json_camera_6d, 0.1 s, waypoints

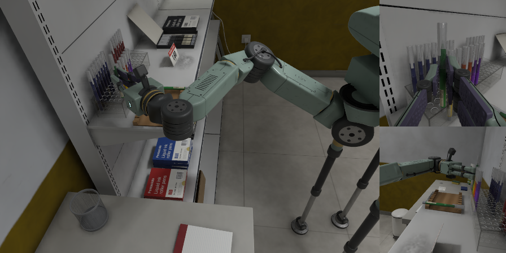R -189 -129 721, -66 -47 58, 74 -48 46, 10. Base. Camera 728, -7 -73 -68
{"arm": {"position": [-0.189, -0.129, 0.721], "rotation": [-0.067, -0.741, -0.668, 0.745, -0.483, 0.461], "gripper": 0.010}, "base": [0.000, 0.000, 0.000]}

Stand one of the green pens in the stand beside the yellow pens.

{"arm": {"position": [-0.188, -0.123, 0.726], "rotation": [-0.068, -0.741, -0.668, 0.745, -0.483, 0.460], "gripper": 0.008}, "base": [0.000, 0.000, 0.000]}
